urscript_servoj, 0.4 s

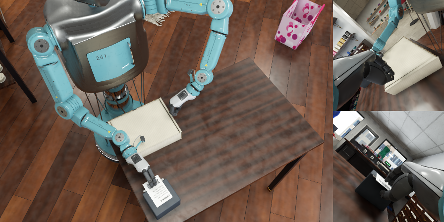R joints 28 6 -37 71 -59 -27 80, 636 -79 79, 69 6 -72, 72 7 69, 28, tips 15 25 124, 21 68 125, 4 68 125. L joints 111 44 -146 105 -2 22 71, 410 162 127, 2 -17 -98, -8 98 -18, 0, tips 14 -41 123, 21 -51 125, 4 -50 125. Torso joints 361. Base. Camera 1041 -193 1334, -46 23 -86, 48 88 -2
servoj([0.4893, 0.1023, -0.6499, 1.2315, -1.0346, -0.4743, 1.4016]) # right
rq_move(180) # right
set_thumb([0.015, 0.025, 0.124]) # right
set_index([0.021, 0.068, 0.125]) # right
set_middle([0.004, 0.068, 0.125]) # right
servoj([1.9412, 0.7717, -2.5556, 1.8311, -0.0271, 0.3840, 1.2354]) # left
rq_move(255) # left
set_thumb([0.014, -0.041, 0.123]) # left
set_index([0.021, -0.051, 0.125]) # left
set_middle([0.004, -0.050, 0.125]) # left
set_torso([0.361])
set_base([0.000, 0.000, 0.0000])

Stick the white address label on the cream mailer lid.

servoj([0.4910, 0.1067, -0.6528, 1.2337, -1.0256, -0.4671, 1.3966]) # right
rq_move(208) # right
set_thumb([0.015, 0.029, 0.124]) # right
set_index([0.021, 0.062, 0.125]) # right
set_middle([0.004, 0.063, 0.125]) # right
set_thumb([0.015, -0.044, 0.122]) # left
set_index([0.021, -0.048, 0.124]) # left
set_middle([0.004, -0.050, 0.124]) # left
set_base([0.000, 0.000, -0.0002])
